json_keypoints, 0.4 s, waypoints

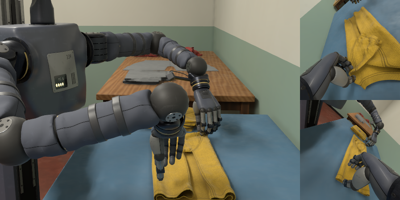R 527 -186 82, -5 10 -99, -41 90 11, 46, tips 15 17 125, 21 77 125, 4 77 126, -13 78 122, -28 80 109. L 471 268 31, -2 2 -100, -66 75 3, 20, tips 15 -29 125, 21 -64 125, 4 -64 125, -13 -64 122, -28 -66 110. Base. Camera 875 -950 438, -43 87 -23, 90 44 0
{"right": {"points": [532.8, -198.1, 201.2, 540.7, -216.1, 78.4, 513.6, -156.8, 85.4], "thumb": [14.6, 16.7, 124.5], "index": [21.2, 77.2, 125.4], "middle": [4.3, 77.3, 125.6], "ring": [-12.6, 77.9, 121.8], "little": [-27.9, 79.8, 109.4]}, "left": {"points": [473.6, 266.2, 151.3, 457.8, 283.2, 31.9, 484.2, 253.2, 30.8], "thumb": [15.1, -29.2, 124.6], "index": [20.8, -64.2, 125.4], "middle": [3.9, -64.2, 125.2], "ring": [-12.6, -64.5, 121.7], "little": [-27.9, -66.0, 109.6]}, "base": [0.0, 0.0, 0.000]}

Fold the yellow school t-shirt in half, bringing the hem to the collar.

{"right": {"points": [532.9, -198.3, 201.1, 540.8, -216.4, 78.3, 513.6, -156.9, 85.4], "thumb": [14.7, 16.4, 124.5], "middle": [4.3, 77.4, 125.6], "ring": [-12.6, 78.0, 121.8], "little": [-27.9, 80.0, 109.3]}, "left": {"points": [472.1, 265.4, 158.0, 444.4, 299.3, 43.3, 477.1, 259.4, 35.5], "thumb": [15.0, -22.3, 124.3], "index": [20.8, -71.7, 125.3], "middle": [3.8, -71.5, 125.1], "ring": [-12.6, -72.2, 121.6], "little": [-27.9, -74.0, 109.6]}, "base": [0.1, 0.0, 0.000]}
